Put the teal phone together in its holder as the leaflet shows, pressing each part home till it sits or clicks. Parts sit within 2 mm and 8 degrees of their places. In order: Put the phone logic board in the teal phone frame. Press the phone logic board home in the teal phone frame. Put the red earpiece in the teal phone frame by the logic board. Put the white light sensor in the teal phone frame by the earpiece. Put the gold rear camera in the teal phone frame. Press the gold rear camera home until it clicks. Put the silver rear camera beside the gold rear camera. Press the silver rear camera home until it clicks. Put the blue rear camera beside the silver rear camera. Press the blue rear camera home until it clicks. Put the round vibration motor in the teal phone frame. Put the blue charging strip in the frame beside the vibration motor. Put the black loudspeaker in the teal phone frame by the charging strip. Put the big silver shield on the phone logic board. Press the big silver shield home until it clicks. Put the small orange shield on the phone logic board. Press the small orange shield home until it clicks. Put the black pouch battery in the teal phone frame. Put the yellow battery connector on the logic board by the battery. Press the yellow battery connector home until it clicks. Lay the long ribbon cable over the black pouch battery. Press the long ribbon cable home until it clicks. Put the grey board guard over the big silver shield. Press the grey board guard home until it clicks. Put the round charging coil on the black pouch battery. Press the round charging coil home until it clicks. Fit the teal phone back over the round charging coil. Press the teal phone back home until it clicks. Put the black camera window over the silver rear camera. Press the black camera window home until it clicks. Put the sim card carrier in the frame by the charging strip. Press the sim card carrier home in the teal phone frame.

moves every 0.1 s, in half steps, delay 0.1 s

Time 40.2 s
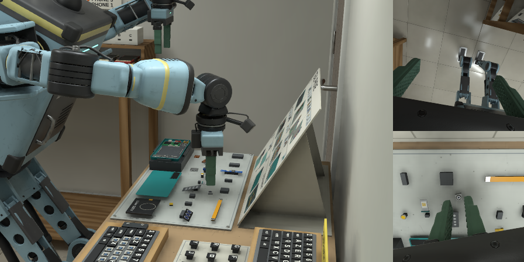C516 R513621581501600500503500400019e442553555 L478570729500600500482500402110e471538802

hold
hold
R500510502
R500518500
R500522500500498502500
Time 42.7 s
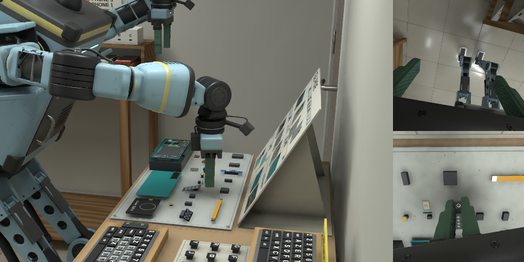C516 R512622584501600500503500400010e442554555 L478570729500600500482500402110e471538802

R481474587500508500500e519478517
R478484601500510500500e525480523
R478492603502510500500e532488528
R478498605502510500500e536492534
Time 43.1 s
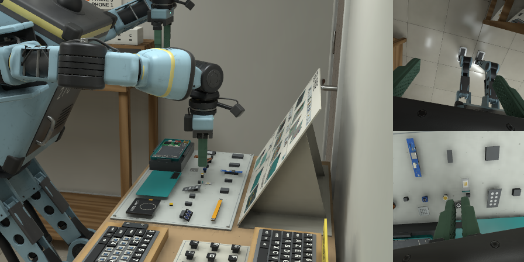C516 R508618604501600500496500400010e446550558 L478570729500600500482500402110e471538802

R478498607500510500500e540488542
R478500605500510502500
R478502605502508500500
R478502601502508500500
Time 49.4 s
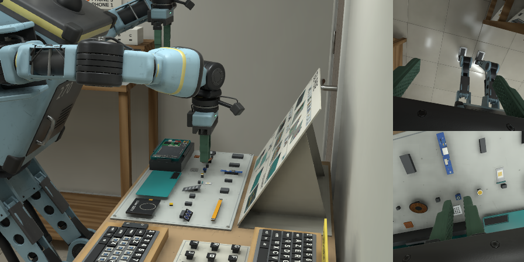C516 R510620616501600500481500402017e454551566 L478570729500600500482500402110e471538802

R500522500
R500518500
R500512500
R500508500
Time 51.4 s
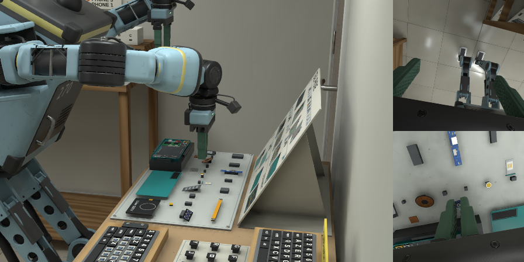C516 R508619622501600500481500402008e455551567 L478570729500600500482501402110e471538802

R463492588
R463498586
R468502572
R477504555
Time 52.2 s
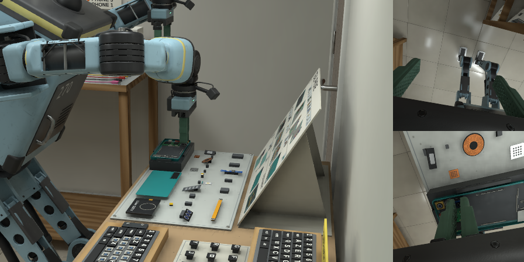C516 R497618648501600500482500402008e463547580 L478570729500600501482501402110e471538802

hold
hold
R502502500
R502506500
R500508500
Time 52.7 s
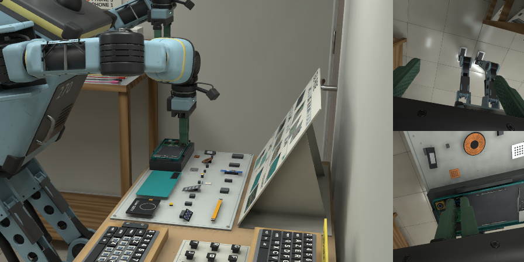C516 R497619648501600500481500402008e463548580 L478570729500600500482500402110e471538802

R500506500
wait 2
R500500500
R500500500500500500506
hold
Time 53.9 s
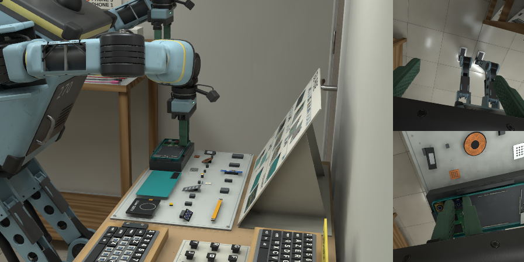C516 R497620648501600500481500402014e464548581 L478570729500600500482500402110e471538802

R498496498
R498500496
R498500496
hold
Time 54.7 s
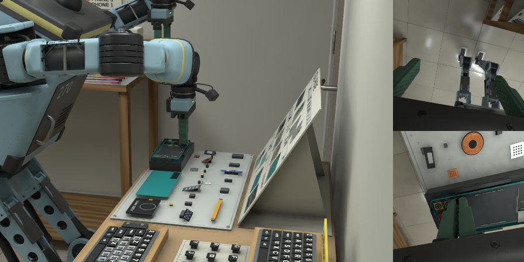C516 R496619647501600500481500402000e463548580 L478570729500600500482500402110e471538802

hold
R500502500
R500508500
R500512500
R500512500
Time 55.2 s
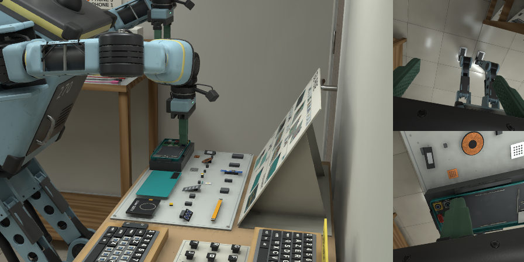C516 R496620647501600500481500402000e463548580 L478570729500600500482500402110e471538802

R500514500
hold
hold
R500500498
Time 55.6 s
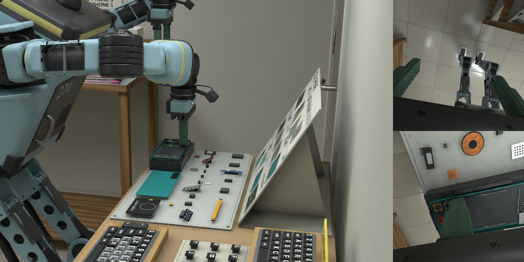C516 R496620647501600500481500402000e463549580 L478570729500600500482500402110e471538802

R502490492
R510486469
R519490441500500500518
R527496412e465494452
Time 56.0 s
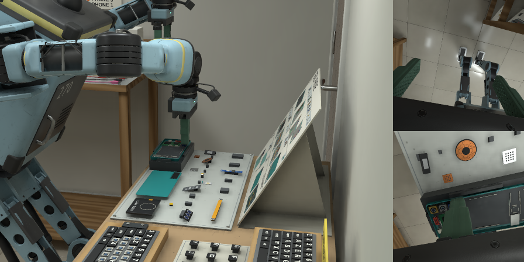C516 R498618642501600500482500402000e462548578 L478570729500600500482500402110e471538802

R532500396500502500500
R534500392
R530502398
R527504414
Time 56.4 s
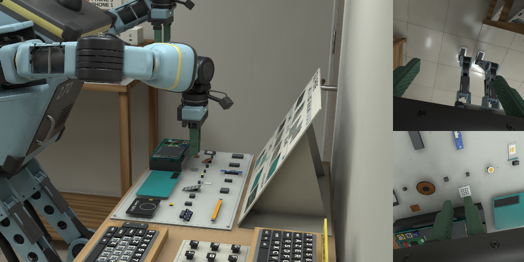C516 R504618623501600500481501402018e454548567 L478570729500600500482500402110e471538802

R520508435
R514510459
R507508478
R503504490
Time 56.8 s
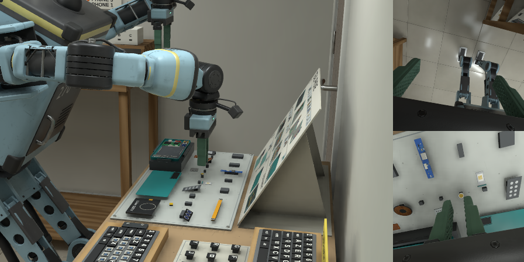C516 R509620607501600500481501402018e449551561 L478570729500600500482500402110e471538802

hold
hold
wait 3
R500500502
hold
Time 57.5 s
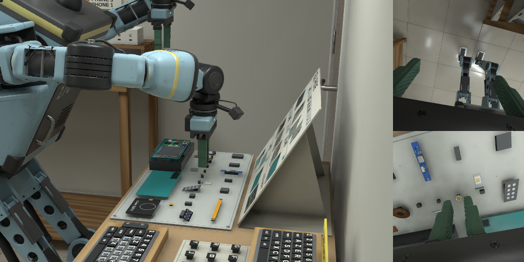C516 R509620607501600500481500402018e449551561 L478570729500600500482500402110e471538802

hold
hold
R500510500
R500518500
R500522500
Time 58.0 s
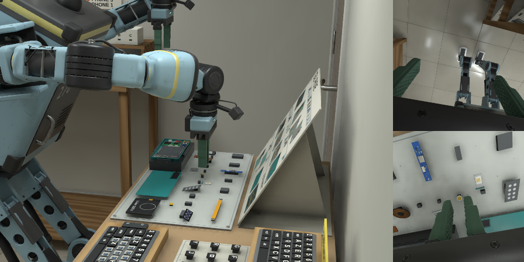C516 R509620607501600500481500402018e449551561 L478570729500600500482500402110e471538802

R500522500
R500518500
R500512500
R500506500
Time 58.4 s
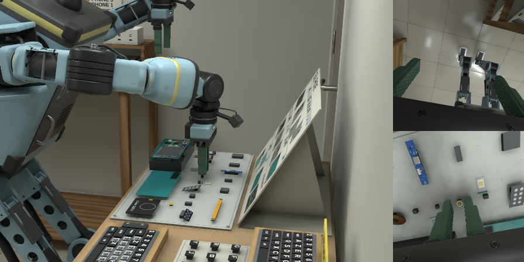C516 R509625607501600500481500402018e450554561 L478570729500600500482500402110e471538802

R500504500
hold
hold
R500500500500500500489
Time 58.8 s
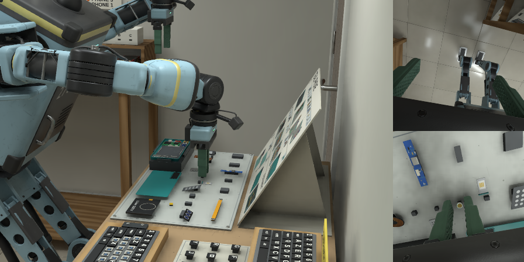C516 R509626607501600500481500402018e450554562 L478570729500600500482500402110e471538802

hold
hold
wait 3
R500492500
R498482502
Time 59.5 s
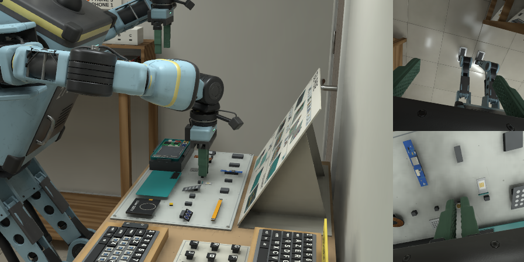C516 R509626607501600500481500402009e450554562 L478570729500600500482500402110e471538802

R486470509e496480498
R475464517e490472495
R456468532
R439480547
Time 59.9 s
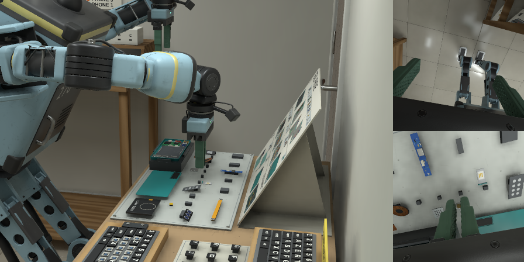C516 R506620609501600500481500402009e448550561 L478570729500600500482500402110e471538802

R431492552
R435496550
R444500541
R456504534
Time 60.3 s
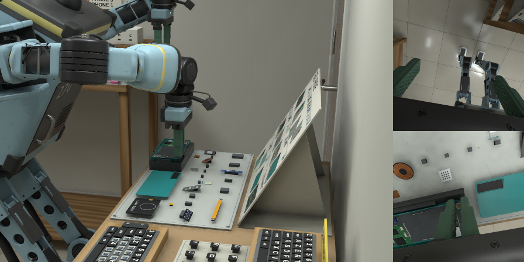C516 R492618620501600500481500402009e447548559 L478570729500600500482500402110e471538802

R471506524
R485506513
R494502504500498502500
hold
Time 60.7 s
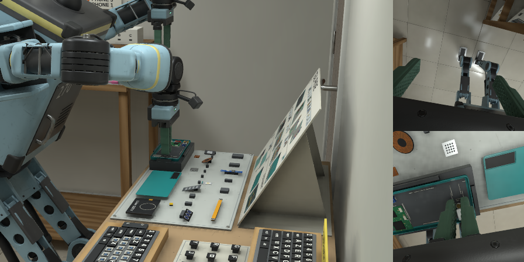C516 R485619625501600500481500402009e447548560 L478570729500600500482500402110e471538802

R500500500
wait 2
R500506500
R500510500e502498502
R500510500
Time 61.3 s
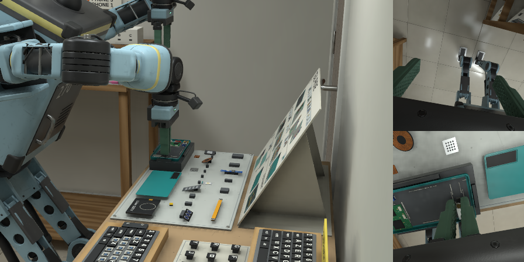C516 R485619625500600500481500402009e447549560 L478570729500600500482500402110e471538802

R500508500
hold
hold
R500502500
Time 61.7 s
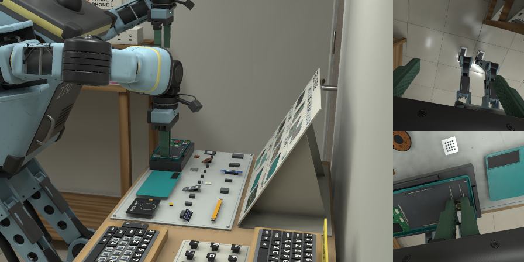C516 R485621625500600500481500402009e448549560 L478570729500600500482500402110e471538802

hold
hold
R500500500
R500500500502500498504
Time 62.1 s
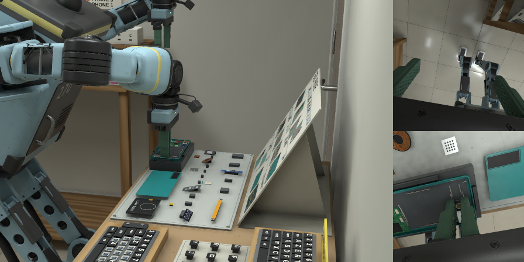C516 R485621625500600500481500402009e448549560 L478570729500600500482500402110e471538802

hold
R500498500500502500500
hold
hold
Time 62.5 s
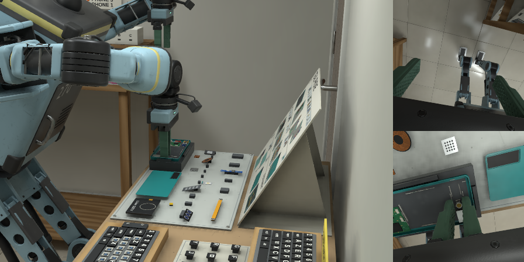C516 R485621625501600501481501402013e447549560 L478570729500600500482500402110e471538802

R500496500
R500494500
R500496500
hold
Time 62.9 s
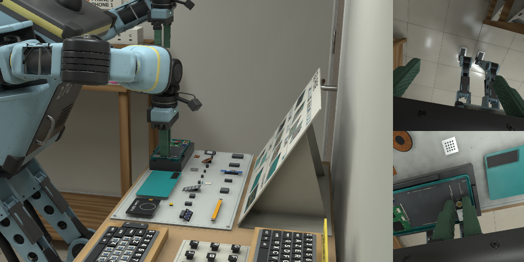C516 R485620625501600500481501402013e447548560 L478570729500600500482500402110e471538802

R500500500500498500487
hold
hold
hold
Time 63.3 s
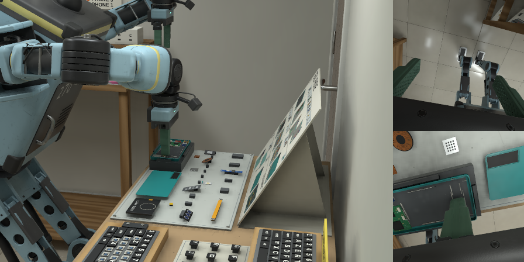C516 R485620625501600500482501402000e447548560 L478570729500600500482500402110e471538802

hold
R500504500
R500506500
R500506500
hold
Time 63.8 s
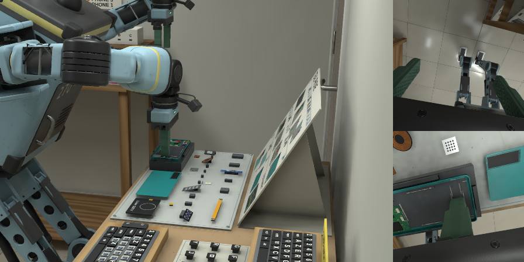C516 R485621625501600500482501402000e447549560 L478570729500600500482500402110e471538802

R500502500
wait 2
R500492500
R506482498500494500500
R522484495500478500500
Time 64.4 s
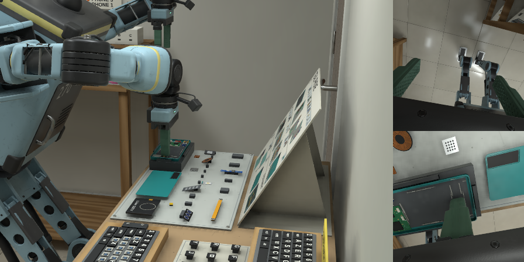C516 R485620625501600500482501402000e447549560 L478570729500600500482500402110e471538802

R539492490500458500517
R557498487500440502500
R569500484500430500500e523502523
R575500482500424500500
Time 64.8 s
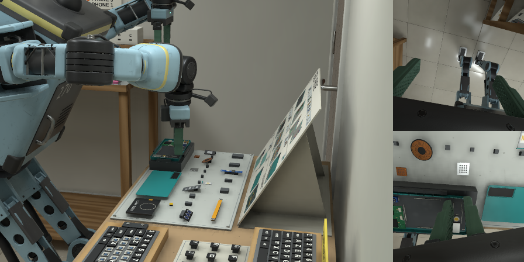C516 R495618623500600501518501402017e449549562 L478570729500600501482501402110e471538802

R575500482500422500500
R573502480500422500500
R575502480500420498500
R573504482500424498500
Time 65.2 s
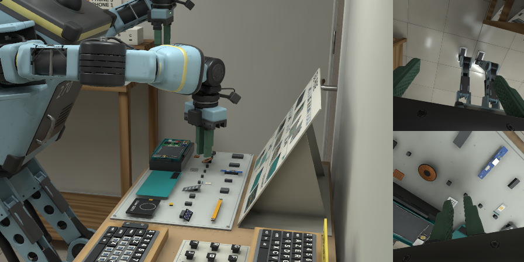C516 R512618618500600501570501429017e455551567 L478570729500600501482501402110e471538802

R567504484500430498500
R555506487500440498500
R543506490500452498500
R530508492500470498500
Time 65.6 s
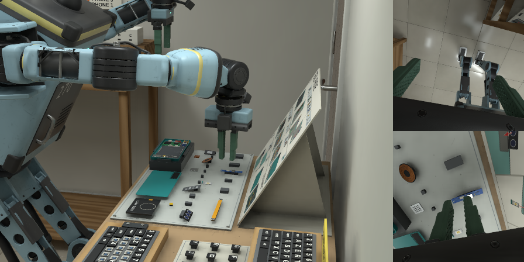C516 R526619615500600500596500471017e460554574 L478570729500600501482501402110e471538802

R518508497500482498500
R508506498
R502502500500498500500
hold
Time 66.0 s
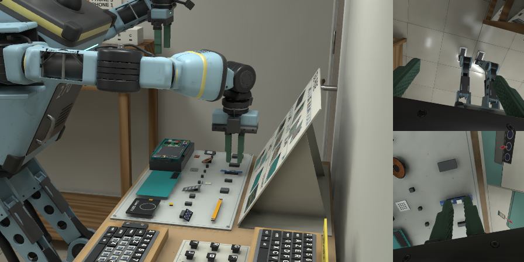C516 R529620614501600501598499482017e462556577 L478570729500600500482501402110e471538802

hold
R500508500
R500516500
R498520500
R498518500
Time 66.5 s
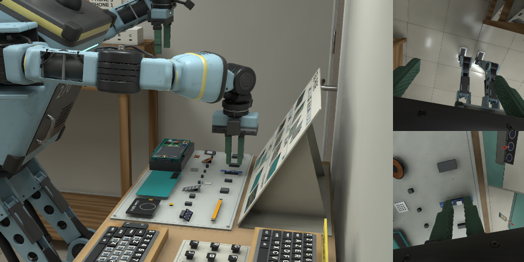C516 R529622614501600501598499482017e462557577 L478570729500600500482500402110e471538802

R500514500
R500510500e502498502
R500508500
hold
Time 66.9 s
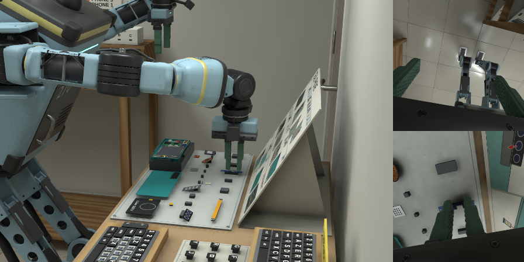C516 R529625614501600501598499482017e463558577 L478570729500600500482500402110e471538802

hold
R500500500500500500490
hold
hold
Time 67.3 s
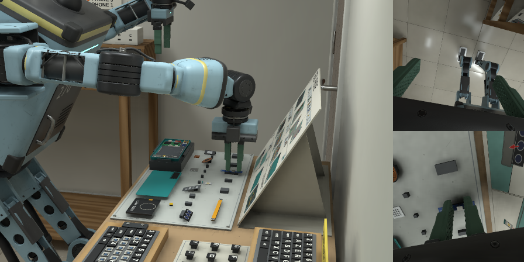C516 R529626614501600501598499482014e463558577 L478570729500600500482500402110e471538802

hold
hold
R500500500500500500497
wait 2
R498490500
R492478502
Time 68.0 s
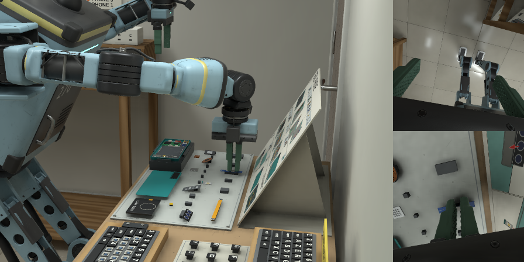C516 R529626614501600501598499482008e463558577 L478570729500600500482500402110e471538802

R472468506
R447466511
R419470515
R395482518
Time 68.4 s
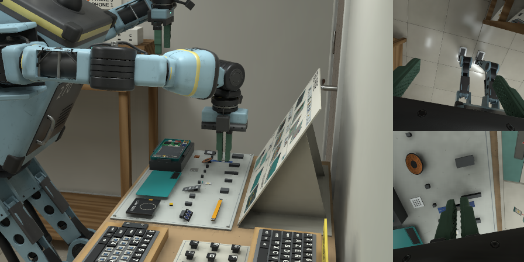C516 R520619616501600501598499482008e459554573 L478570729500600500482500402110e471538802

R385492520500502500500e453482451
R387500522e458488458
R405502519e468492472
R425504514
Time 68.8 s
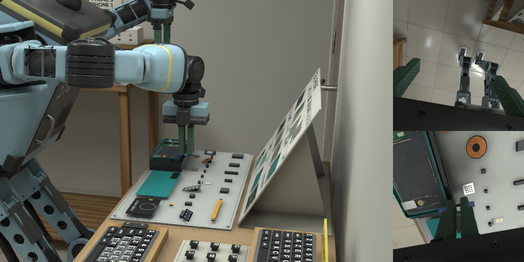C516 R496617621502600500598498482008e449550562 L478570729500600500482500402110e471538802

R450506509
R472506506
R488504503
hold
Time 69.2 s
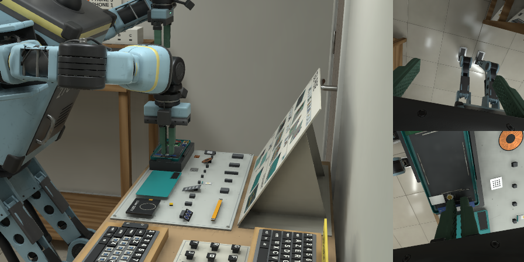C516 R486618622501600500598499482008e446550558 L478570729500600500482500402110e471538802

hold
hold
R500506500
R500510500
R500510500
